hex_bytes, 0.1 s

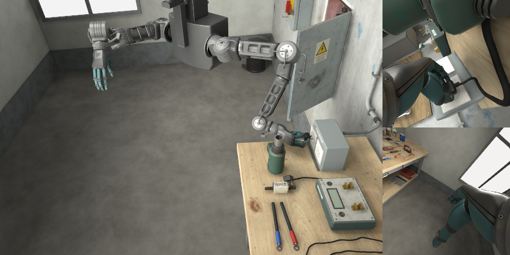R -438 709 1225, 4 100 -5, -7 -5 -100, 96, tips 15 -12 123, 21 106 124, 4 106 125, -13 107 122. L 448 1054 1130, 97 18 15, -15 -1 99, 30, tips 16 -23 124, 24 -68 125, 6 -68 125, -11 -44 56. Camera 1135, -6 64 77, 100 9 0

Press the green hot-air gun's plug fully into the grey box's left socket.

8008008008008008000008008008008008008008008008008008008007FD7FC81F800800800D82800800800800800800800800800800800800
